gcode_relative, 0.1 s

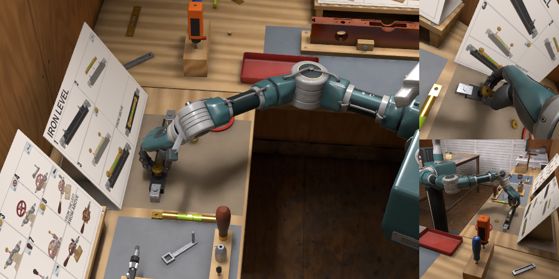R 685 133 60, 0 0 -100, 100 9 0, 23, tips 14 28 125, 24 68 126, 6 66 126, -10 40 65, -21 39 59. Base. Camera 29 1102 1426, 31 -60 -74, -89 -45 -1

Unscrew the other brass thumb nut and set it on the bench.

G91 G1 X-0.2 Y1.1 Z0.6 A-0.1 B0.2 C-1.3 S19.7
M100 (thumb) 0.4 -3.9 -0.8
M100 (middle) 0.0 -5.1 -0.7
